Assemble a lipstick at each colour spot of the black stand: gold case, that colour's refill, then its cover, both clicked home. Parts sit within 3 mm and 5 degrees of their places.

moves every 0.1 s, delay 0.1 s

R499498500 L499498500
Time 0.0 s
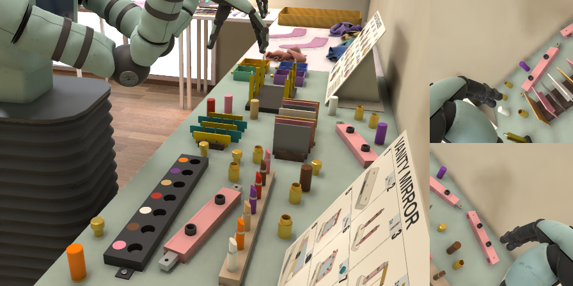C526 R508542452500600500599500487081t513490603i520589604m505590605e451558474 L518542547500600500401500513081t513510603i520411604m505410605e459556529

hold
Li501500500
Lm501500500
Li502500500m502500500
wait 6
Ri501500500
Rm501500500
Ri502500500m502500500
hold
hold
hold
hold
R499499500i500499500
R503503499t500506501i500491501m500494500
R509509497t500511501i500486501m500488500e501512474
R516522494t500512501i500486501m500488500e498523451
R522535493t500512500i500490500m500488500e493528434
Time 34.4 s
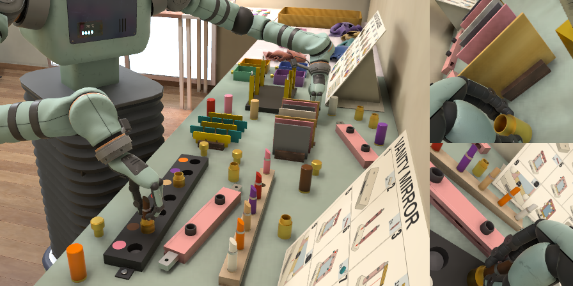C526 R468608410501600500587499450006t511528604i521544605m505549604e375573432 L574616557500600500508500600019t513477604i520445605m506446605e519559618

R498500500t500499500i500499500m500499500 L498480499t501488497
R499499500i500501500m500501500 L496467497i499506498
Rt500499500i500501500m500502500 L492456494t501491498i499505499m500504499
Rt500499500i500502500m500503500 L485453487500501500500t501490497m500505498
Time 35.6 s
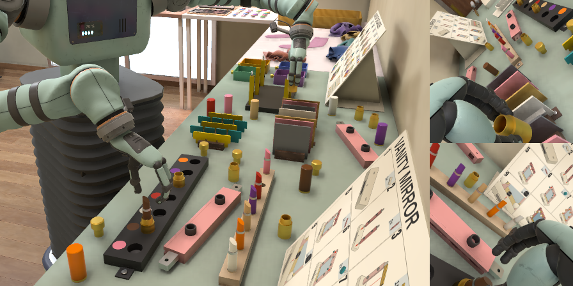C526 R474596410500600500587500450039t512514605i520565605m505565605e384567428 L548584530501600501511499599019t513477604i520445605m505446605e526535618

R552494502 L463503463
R553497502t501500500 L463505464499502500500
R551499502 L463506464
R547500502 L462508463499502500500e512536465
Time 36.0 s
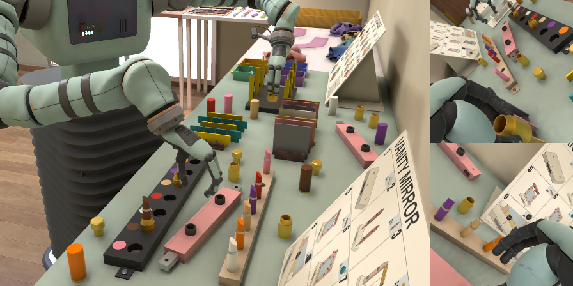C526 R497595411499600501587501450039t512513605i520565605m506565605e407563432 L533587514500600501514499599019t513477604i520445605m505446605e533540607

R542502502 L462509463
R529504501 L462510463499502500500
R515505501 L463511464
R505502500 L463511464499501500500
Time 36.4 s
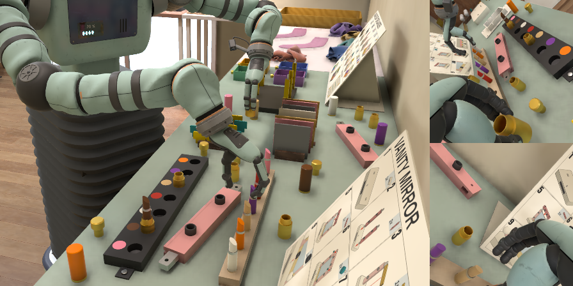C526 R513596411499600501587501450039t513513605i520565605m506565605e421558438 L517592498500600501516499599019t513477604i520445605m505446605e536555589

R500499500 L463512464499502500500
L463513465e490531454
L464514466500501500500e486529455
L464515466500501500500
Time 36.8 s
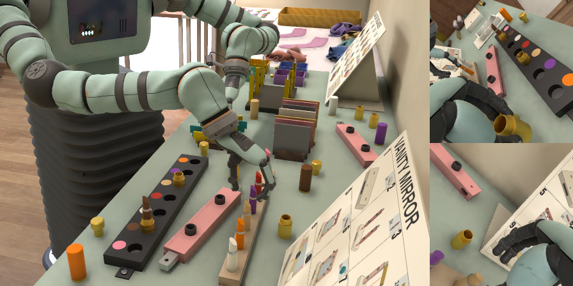C526 R514597411500600500587500450039t513513605i520565605m506565605e421558438 L502598482500600500518500598019t513477604i520445605m505446605e532568569

R499498501 L465515466
L468515469499501500500
L472514474
L481510483
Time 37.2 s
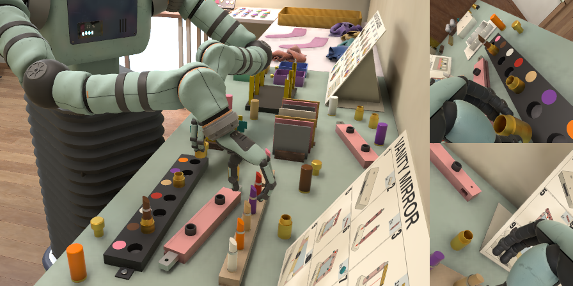C526 R514597411500600500587500450039t513513605i520565605m506565605e421558439 L487605467500600501520499598019t513477604i520445605m505446605e525575552

L489507491
L495503497t500492498i499505499m500504499
Lt500493498i499504499m500503499
hold
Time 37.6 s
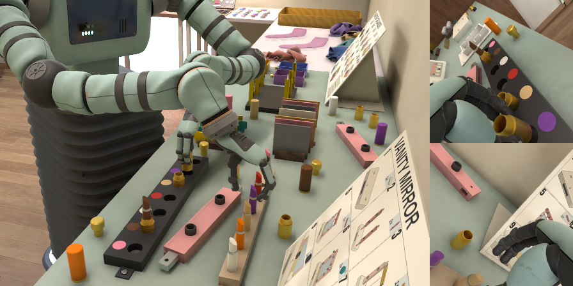C526 R514597411500600500587500450039t513513605i520565605m506565605e421558439 L483608463500600500520500598019t513477604i520445605m505446605e522577550

L500499500
Lt501493499
R498500501t500503500i500497500m500497500
R498507501t500505500i500495500m500495500 L499500501
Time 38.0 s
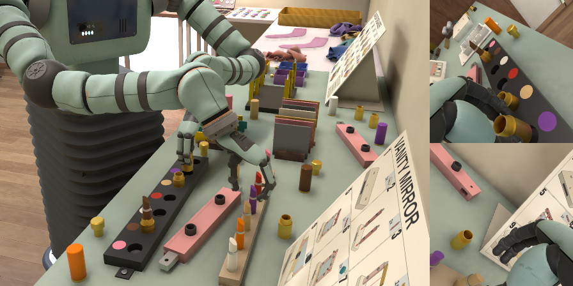C526 R514597411500600500587500450038t513514605i520564605m506564605e421558439 L483608463500600500520500598020t513478604i520445605m505446605e522577550

R498516501t500505500i500495500m500495500 L499502501
R498522501t500505500i500495500m500495500 L499504501
R498524501t500504500i500495500m500495500 L499505501
R499518501t500504500i500495500m500495500 L499505501
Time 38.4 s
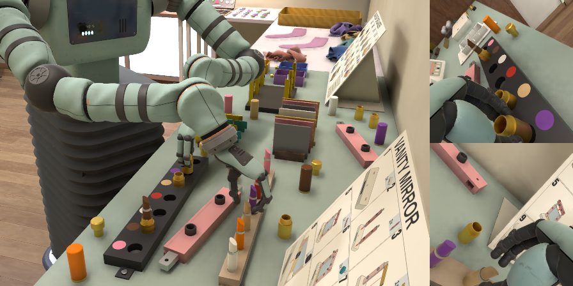C526 R514607411500600500587500450026t513519605i520558605m506558605e421561441 L483611463500600500519500598020t513478604i520445605m505446605e522578550

R499510502t500505500i500494500m500495500 L500504501
Rt500505500i500494500m500495500 L500505501
Rt500505500i500494500m500495500 L499506500
Rt500505500i500494500m500495500 L499505500
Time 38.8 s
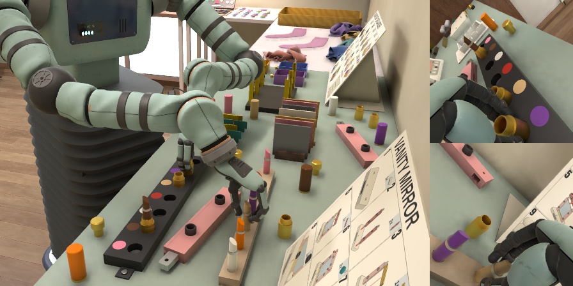C526 R514610412500600500587500450014t513525605i520551606m506552605e421562441 L483613463500600500519500598020t513478605i519445605m505446605e521579551

Rt500505500i500494500m500495500 L499505501
Rt499500500i500494500m500495500
Rt500504499i499498499m500498499 L499500501
Rt500509497i498497498m499498498 Lt500491498
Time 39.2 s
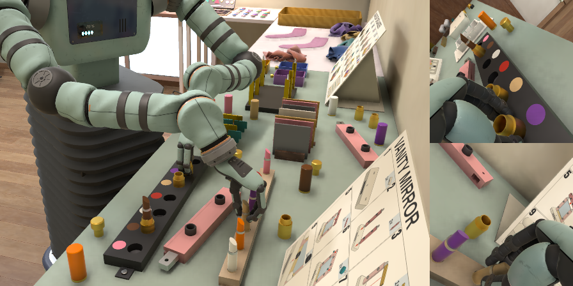C526 R514610411500600500587500450010t513525605i521546606m506548606e421562441 L483615463500600500519500598020t513478605i520445605m505446605e520580552

Rt501514495i498497497m499497497 Lt500490497
Rt501513496i499496498 Lt501489497i500505499m500504498
Ri499494498m500494498
Rt501510497i499493498
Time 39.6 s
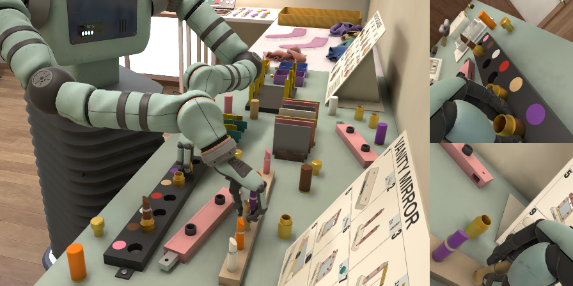C526 R514610412500600500587500450008t513529604i520548605m505549605e421562441 L483615463500600500519500598019t513477604i520445605m505446605e520580552

hold
Lt500492498i499504499m500503499
L499499500t500497500i500501500m500501500
Lt500501500i500499500m500499500
Lt500501500i500498500
Lt500501500i500498500m500498500
L499498500t500502500i500497500m500497500
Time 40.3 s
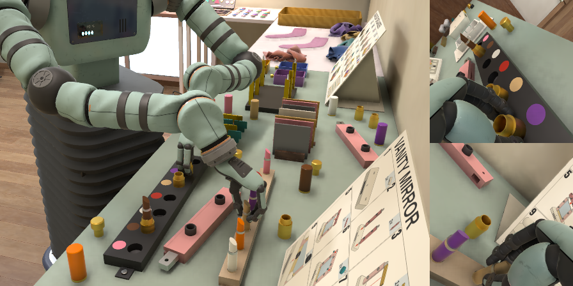C526 R514610411500600500587500450008t513528604i520547605m505549605e421562441 L483615463500600500519500598023t513479605i520444605m505445605e520580551

R498497501 L499497500t500505500i500494500m500494500
R498491501 L499491501t500512499i500489500m500488500
R497484502 L500483502t500511500i500489500m500488501
R491480510 L506474506500499500500
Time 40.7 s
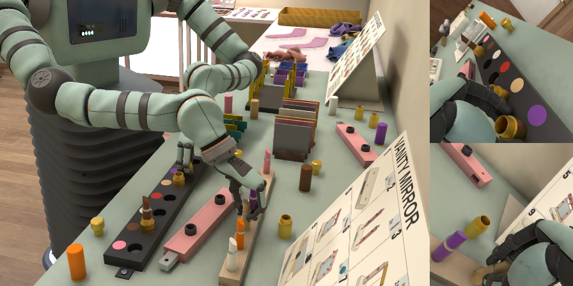C526 R513608411500600500587500450008t513528604i520547605m505549605e420562440 L483613463500600500520500598039t513487604i520435605m505436605e521578551

R483479520 L514468511500498500500t500503500
R475481529 L525471519500496500500
R469485536 L534477526500494500500e519485529
R466489540e472516495 L538482530501492500500e517486536
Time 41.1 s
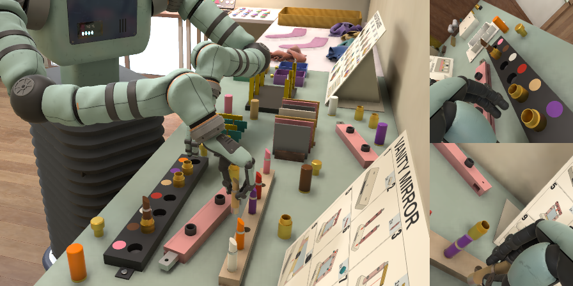C526 R505600421501600500587499450008t513528604i520547605m505549605e409568437 L492601469500600500515500599049t513491604i520430605m505430606e529571559

R466491540 L540486531501491500500
R465492540 L541489531500491500500
R465494540 L541491532500490500500
R469496536 L541492532501489499500
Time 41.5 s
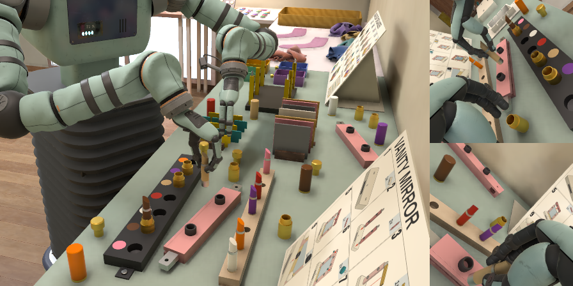C526 R490596438501600499587499450008t513528604i520547605m505549605e398575437 L510595483499600500501500600049t513491604i520430605m505430606e535563578

R473498531 L541494531501489499500
R481500522 L540495531500489500500e499482537
R488502513 L541495531500488500500e497482536
R494502506 L541496531501488499500e496479532
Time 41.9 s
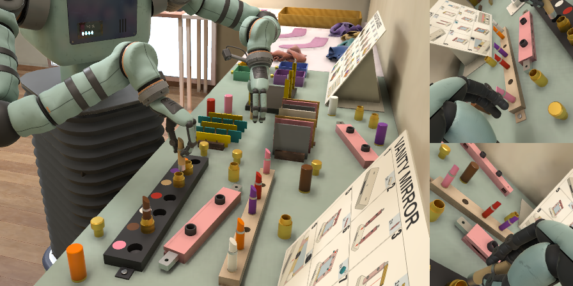C526 R480596449501600500587499450008t513528604i520547605m505549605e393579438 L528593497499600500484500599049t513491604i520430605m505430606e534554595

R498500502 L541496531501488499500e495478529
L540496531500487500500e494478526
L540498531500487500500e493481524
L541498531500487499500e493483519
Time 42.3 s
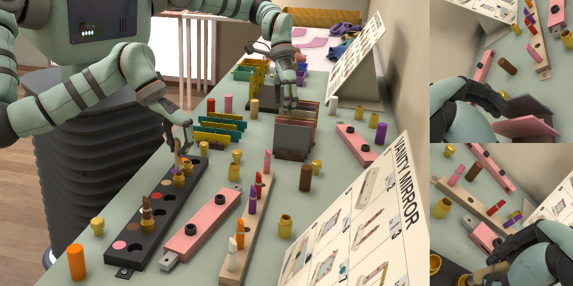C526 R479597451500600500587500450008t513528604i520547605m505549605e393579439 L547592511499600500466500594049t513491604i520430605m505430606e531544608

L541498532501487499500e493484517
L540499532501488499500
L540500531500488499500
L540500531500488499500
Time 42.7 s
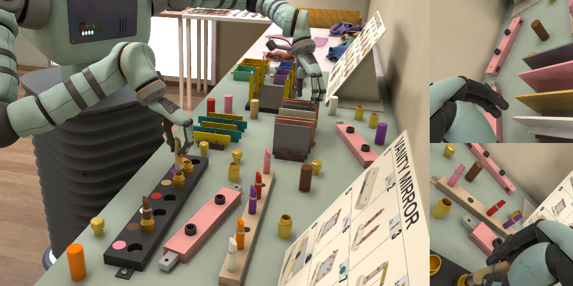C526 R479597450500600500587500450008t513528604i520547605m505549605e393579439 L565592525500600500449500586049t513491604i520430605m505430606e528537615

L540501532501488500500
L540502531501488500500
L540503531500489499500
L540505531500490499500
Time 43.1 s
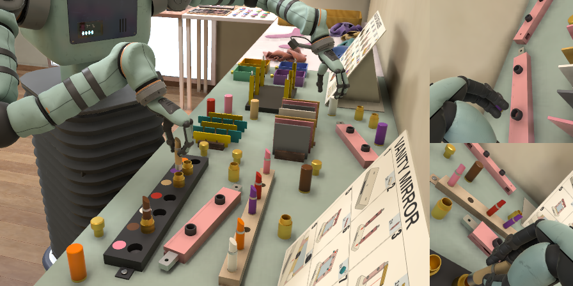C526 R479597450500600500587500450008t513528604i520547605m505549605e393579439 L584593539499600500434500575049t513491604i520430605m505430606e527536617

L540506531501491499500
L540509530501491499500
L538513529500492499500
L532517525500494499500
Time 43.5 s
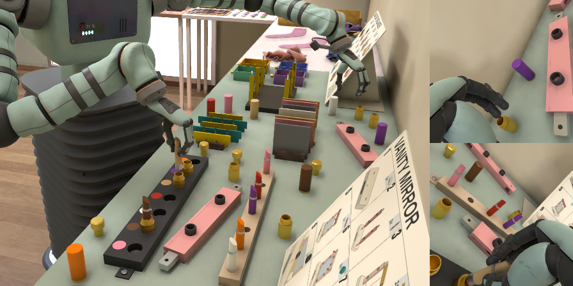C526 R479597450500600500587500450008t513528604i520547605m505549605e393579439 L602597553499600500424500565049t513491604i520430605m505430606e528542614

L525519520501495499500
L514518511501497500500
L505513503
L500506500
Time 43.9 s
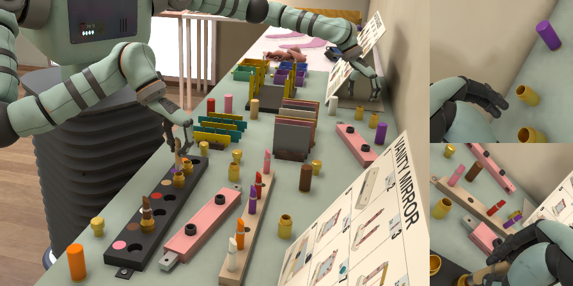C526 R479597450500600500587500450008t513528604i520547605m505549605e393579439 L612606561499600500420499561049t513491604i520430605m505430606e530549608

hold
hold
hold
R499500499 L499505501t500496500i500503500m500503499
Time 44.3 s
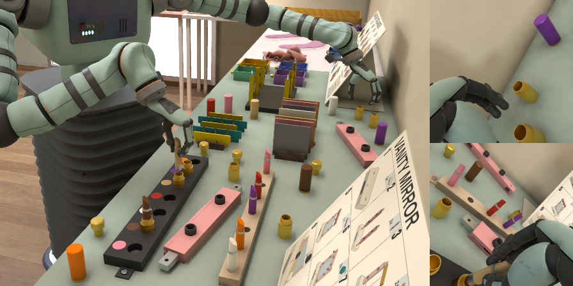C526 R479597450500600500587500450008t513528604i520547605m505549605e393579439 L612607561499600500420499561049t513491604i520430605m505430606e530550608

R499502497 L499511501t500494500i500505500m500506499
R499504498 L498515500t500494500i500505500
R498505499 L498516500t500495500i500505500m500505500
R498505500 L499512501t500498500i499501500m500501500
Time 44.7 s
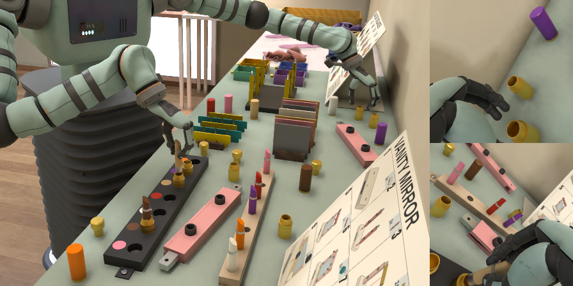C526 R479599450500600500587500450008t513528604i520547605m505549605e392579439 L612613561499600500421499561039t513486604i520435605m505435605e529554606

R499504500m500493497 L498506500t500494500i499503500m500502500
L498501500t500501500i500501500m501500500
Lt500497500i500503500m500502500
Lt500501500i501500500m500500501
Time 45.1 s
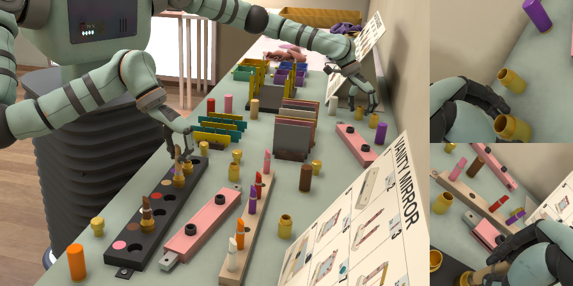C526 R479600449500600500587500450008t513528604i520547605m506549605e391580439 L612616561499600500420499561034t513483604i520437605m505437605e529555606

hold
Li500499500
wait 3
L498497501
hold
hold
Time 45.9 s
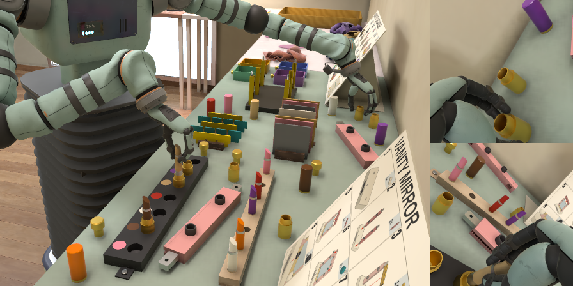C526 R479600449500600500587500450008t513528604i520547605m506549605e391580439 L612616561499600500420499561034t513484604i520437605m505437606e529555606

hold
R498504501t501513496i498492497m499492496 Lt500495500i500505500m500506499
R498510501t501514496
R499512500 Li500505500m500506500
R499511501 Lt500496500i500505500m500505500
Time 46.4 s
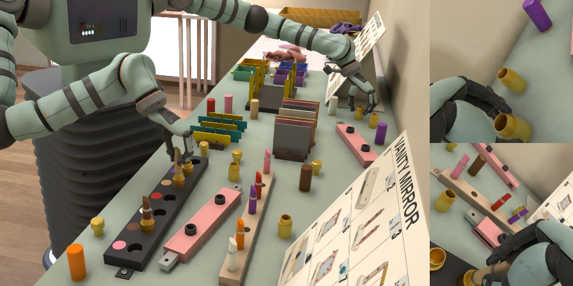C526 R479604450500600500587500450007t513528604i520547605m505548605e390581440 L612616562499600500420499561025t513480604i520442605m505442605e529555606

R499509501 Lt500496500i500505500m500505500
R499507500 Lt500496500i500505500m500505500
R498505500 Lt500498499i500502499m500501499
R498506500 Lt500492498i499504499m500503499
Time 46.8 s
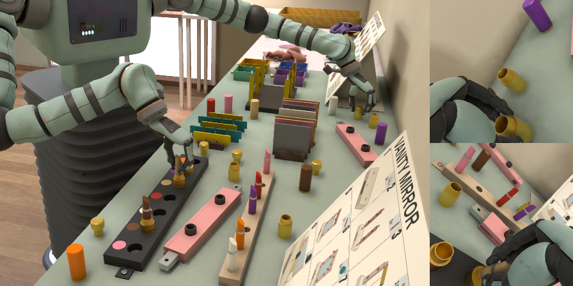C526 R479607450500600500587500450007t513528605i520547605m505548605e389582441 L612616562499600500420499561020t513479605i520445606m505446606e529555606

R499508500 Lt501486496i499506498m500505497
R498508500 Lt501484496i499507498m500506498
R498507500 Li499508498m500507497
Rt501515495m500494498
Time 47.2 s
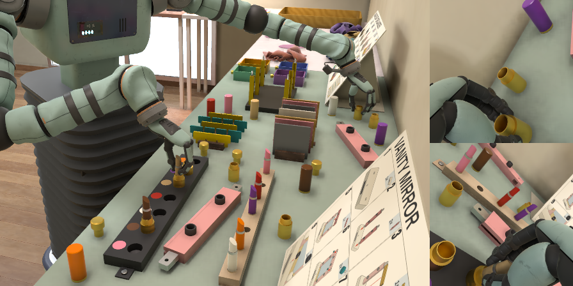C526 R480608450501600500587499450007t513528605i520546605m505548604e389583441 L611616562499600500420499561018t513477604i520445605m505446605e529555606

L499498499
hold
hold
hold
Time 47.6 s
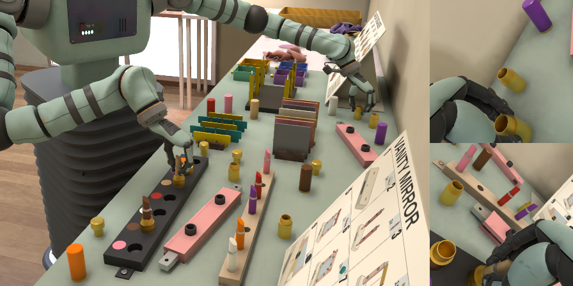C526 R480608450501600500587499450007t513528605i520546605m505548605e389583441 L611616562499600500420499561018t513477604i521445606m505446605e529555606

hold
L500498499
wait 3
R498502500t501508498i499497499m500497499 L498490499
R499500500t500499500i500499500m500499500 L497481498t502487497m500506498
